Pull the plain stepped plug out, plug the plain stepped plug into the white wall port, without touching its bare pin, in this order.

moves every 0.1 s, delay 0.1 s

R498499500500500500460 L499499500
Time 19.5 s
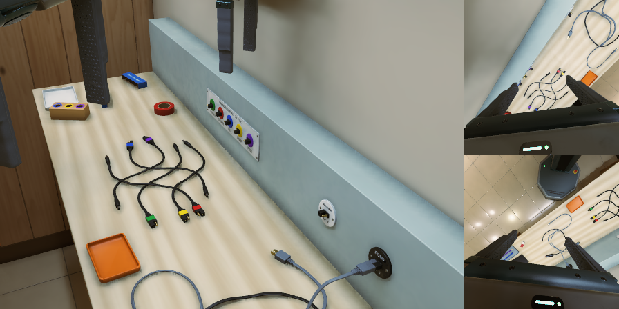C531 R457556353500600500534500594128e401501290 L503580475500600500466500406128e468524552

R502503503503501500460
R507510507508503501460
R513518513514505501460 L498499499
R518525517519507502461
R522529520523507501500
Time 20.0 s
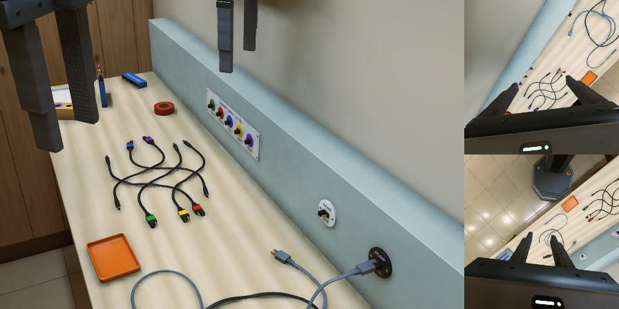C531 R459559356499600509537492593034e403504289 L503580475500600500466500406128e468524552

R524531522525507501500
R526532524527506500500e505546485
R527532525527506498500
R528533525527505497500
R530534525527505495500
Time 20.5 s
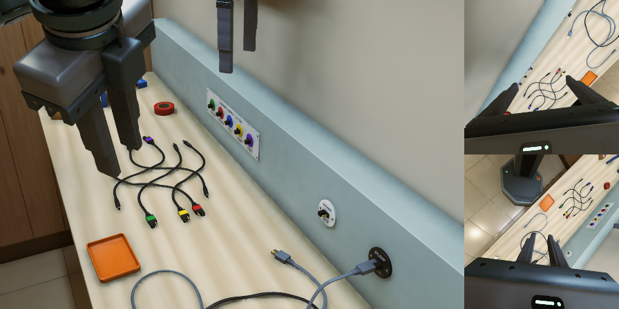C531 R469571365500591541545464582032e405520283 L503579475500600500466500406128e468524552

R532535525526505493500
R533536525526505491500 L499499500
R535537525525505489500
R537538525524506487500
R539538524522507485500e501561501
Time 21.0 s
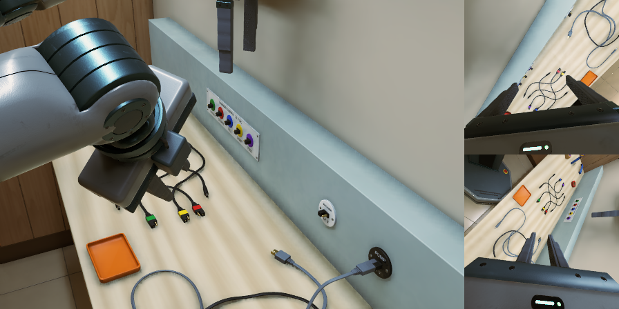C531 R482585375510572569544435561032e406541279 L503579475500600500466500406128e468524552

R540539524519509483500
R541539522516511481500
R541539521514514480500
R541537518511516479500
R540535516509518480500
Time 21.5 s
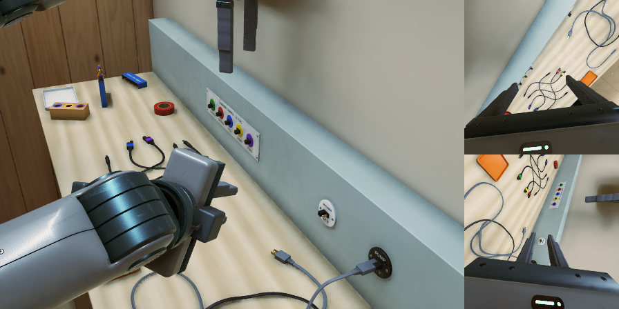C531 R498601384533549581534414538032e406564280 L503579475500600500466500406128e468524552

R534529513506517483500
R526521510504514487500
R518514507502511490500e511495506
R513510506502509492500e515480505
R510507509503507493500e523460508
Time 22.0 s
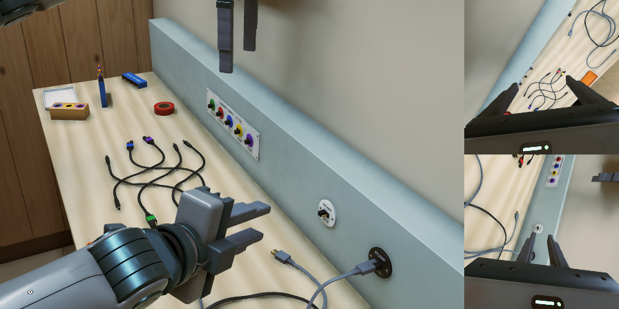C531 R510611388557534575523406526032e407574284 L503579475500600500466500406128e468524552

R511508507502508494500e533445514
R516512505502512492500e543442525
R525518501502519490500e547456534
R531524497501524489500
R533525495500526489500
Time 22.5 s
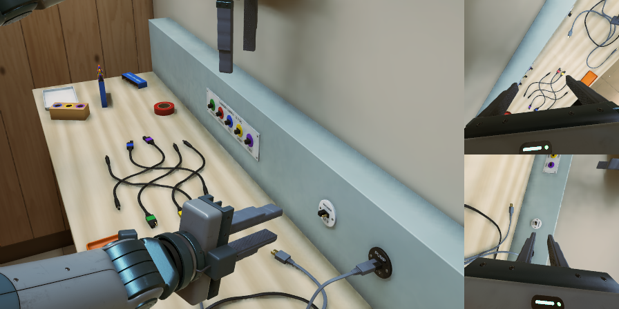C531 R517615392570524567516403518032e419557290 L503580475500600500466500406128e468524552

R532523496501527490500
R529521497502527490500
R527519497503527491500
R526518496503527492500
R526516496504527493500
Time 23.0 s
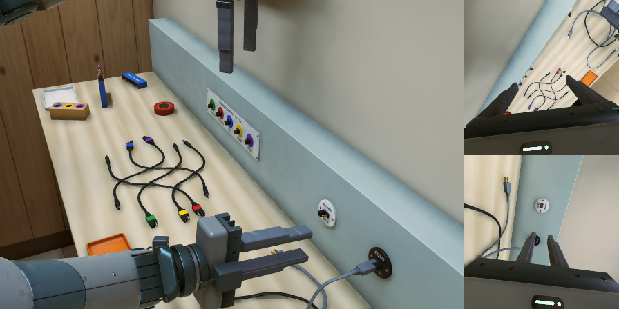C531 R529624390591512539508401512032e432563304 L503579475500600500466500406128e468524552

R526515494504527493500
R525513492505527494500
R524512491506526494500
R521509490506524495500
R519507489506520496500
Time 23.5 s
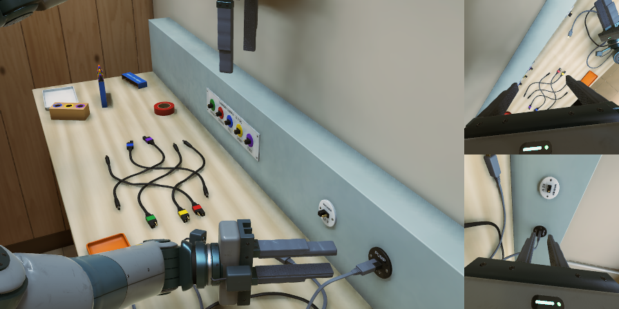C531 R540630388600503506502400505032e438579320 L503580475500600500466500406128e468524552

R521503488505514498500
R524501487e506507519
R524499487e507500514
R521499489
R516498492
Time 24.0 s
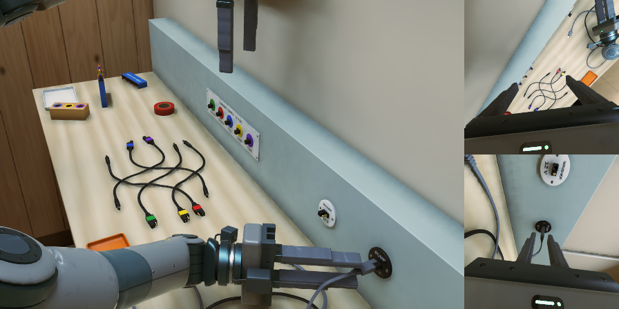C531 R549632383600500491500400500032e441585330 L503580475500600500466500406128e468524551

R512499494500500500500
hold
hold
hold
hold
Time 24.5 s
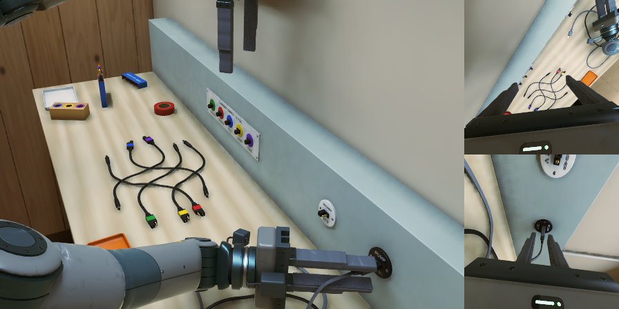C531 R553632382600500491500400500032e442585331 L503580475500600500466500406128e468524551

hold
hold
R498498499
hold
hold
R498498499
R498498499
hold
hold
R498499499500500500468
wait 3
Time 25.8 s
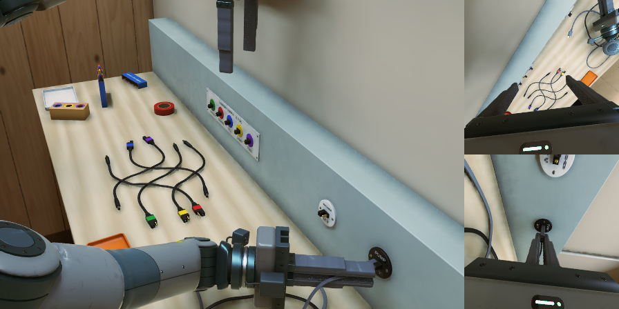C531 R553631382600500491500400500008e442584331 L503580475500600500466500406128e468524551

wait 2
R498499499
R496499498
R494499497
R491499496
R488499495
R485499494
R483499493
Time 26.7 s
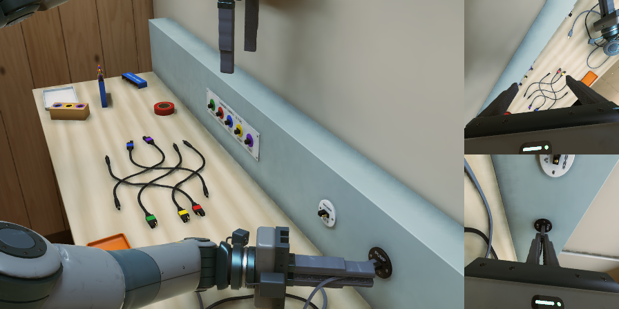C531 R553631381600500491500400500008e442584330 L504580475500600500466500406128e468524552

R483499493
hold
R496498498
R499499500
L500500501
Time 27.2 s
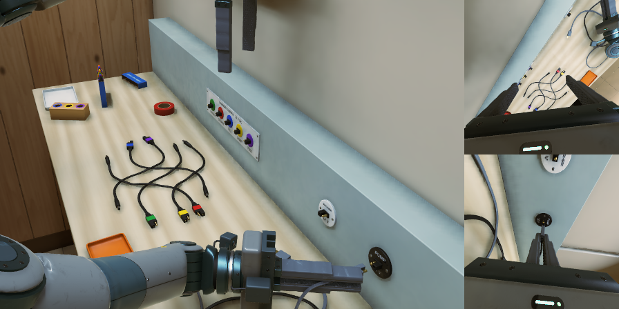C531 R548631379600500491500400500008e440584327 L503579474500600500465500406128e468524551

hold
hold
R498498499
hold
R499499500501500500500
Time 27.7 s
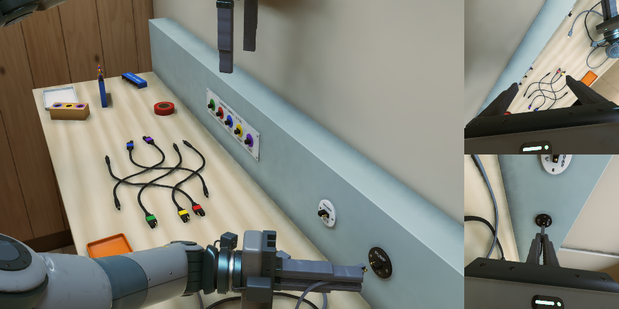C531 R548631379600500491500400500008e440584327 L503580475500600500466500406128e468524551

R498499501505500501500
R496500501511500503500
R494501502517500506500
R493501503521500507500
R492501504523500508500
